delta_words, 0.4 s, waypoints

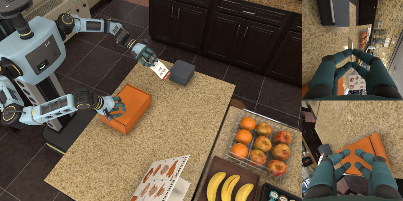R -154 853 587, 54 79 30, -68 61 -39, 9, tips 19 -13 131, 19 13 131, -19 13 131, -19 -13 131. L 4 839 884, 77 43 -48, 37 -90 -23, 0, tips 19 5 130, 19 -7 130, -19 -7 131, -19 4 131. Base. Camera 1883, -1 80 60, 100 1 0

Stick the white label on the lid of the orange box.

R right 0 open 1t500500500i500500500m500500500r500500500 L left 87 up 9 near 89 tipaway 2 tipleft 3t500493497i500514493m500514493r500484491 B500500500
